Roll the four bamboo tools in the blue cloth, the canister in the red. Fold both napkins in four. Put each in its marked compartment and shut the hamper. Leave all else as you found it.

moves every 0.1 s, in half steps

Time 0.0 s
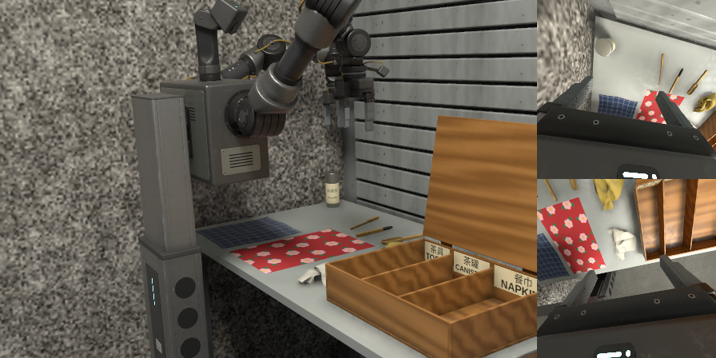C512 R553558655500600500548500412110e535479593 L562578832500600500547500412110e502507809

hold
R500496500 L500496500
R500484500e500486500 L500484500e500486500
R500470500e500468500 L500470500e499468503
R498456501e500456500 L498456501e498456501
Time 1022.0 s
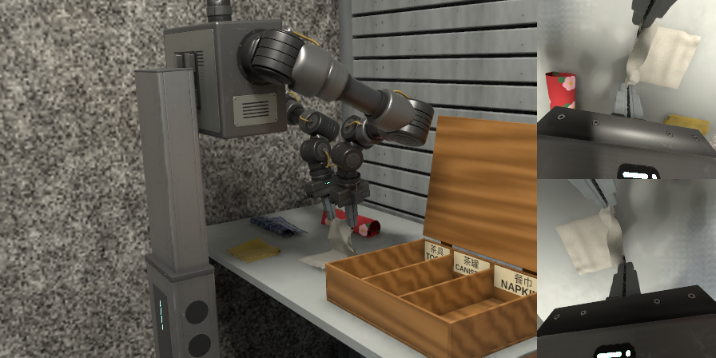C512 R554635692509598520587483547002e583553631 L541635714521598497413517453002e507552772

R455510472504500489500e493504514 L457508471505500491500e512506482
R456514474505500491500e491502519 L459514472507500490500e517502475
R457520473504500489500e487512515 L457520473507500490500e511516471
R459524472504500489500e480528509 L458524475507500490500e502528471
R460530474506500489500e474538505 L461530476506500489500e495538469
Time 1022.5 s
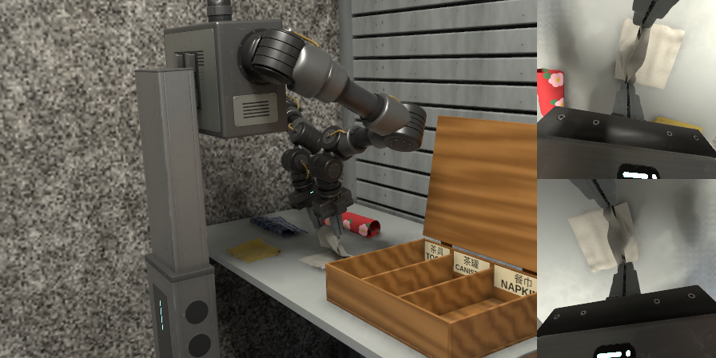C512 R543640685517596524585473546002e580556634 L530640707529596502415527454002e510556766

R463534477506500489500 L465534476506500489500
R467538480506500489500 L469538479506500489500
R472540482506500489500 L472540482508500488500
R477540482506500489500e472544482 L475540483506500489500e473548479
R480534485504500489500e478536481 L478534486505500491500e476540485
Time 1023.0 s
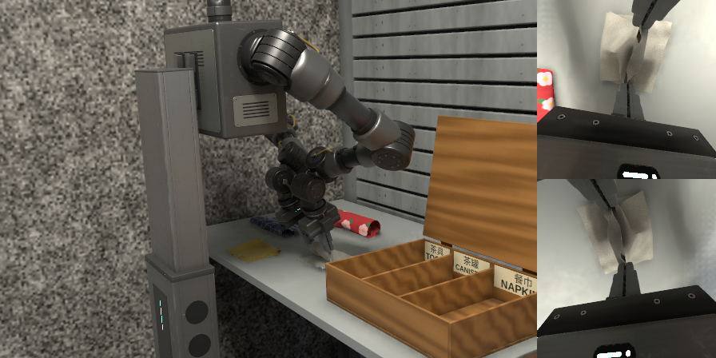C512 R535650680527592528582463544002e573567633 L523650702538592508419537456002e506567758

R484528489503500492500e485522487 L483526492504500494500e483524492
R490518493504500494500e494508496 L489518494502502495500e493510494
R497510497e500502500
L498504501
L501500502500500500500
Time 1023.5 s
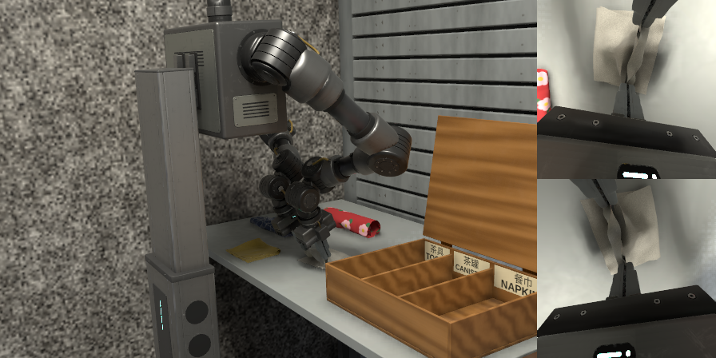C512 R533653679530590530580459543002e571570631 L521653701541591508419540457002e503570757

L500500500
hold
hold
hold
R494506496502500495500 L494506496504500494500
R488510492507500490500 L488512492506500489500
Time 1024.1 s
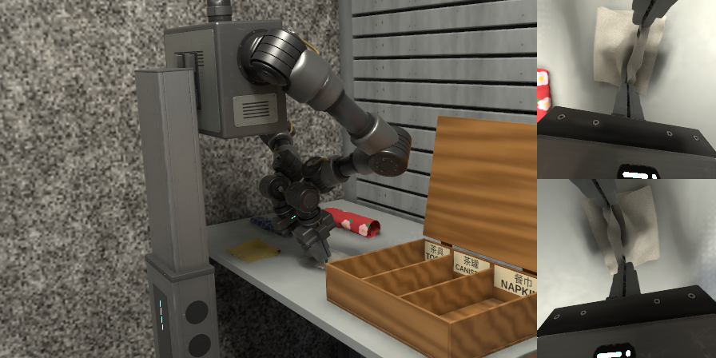C512 R533654678531590531580458543002e570570631 L521654701542590509420542457002e503571757

R483512490508500488500 L482514488507500486500
R483512490508500488500 L483512490508500488500
R483514492506500489500 L483512492506500489500
R489512494504500489500 L487512495505500491500
R491510495503500492500 L491510495503500492500
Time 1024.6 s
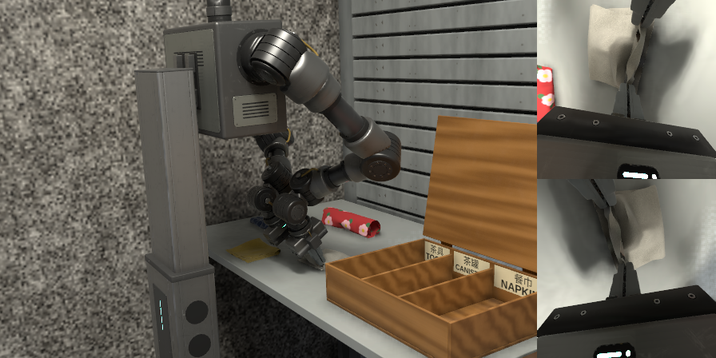C512 R529657676539585536575448541002e565574634 L517657698551585514425552459002e502575751

R496508495 L494508496
R497504499501500497500 L497504499501500497500
L500502500502500499500
hold
hold
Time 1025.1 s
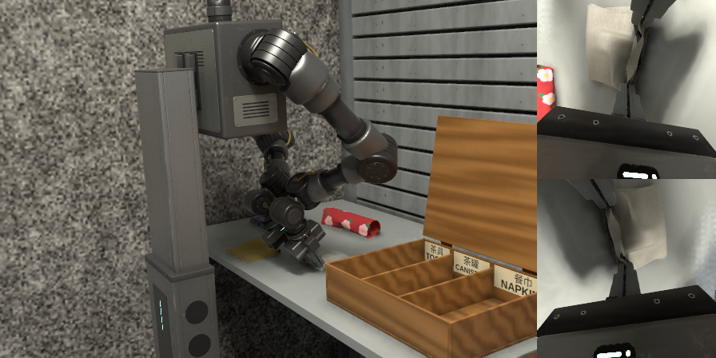C512 R529658676542583537574445540002e564575636 L516658698553583515426555460002e502576749

hold
hold
Le496498515
Le491496524
Le494494525
hold
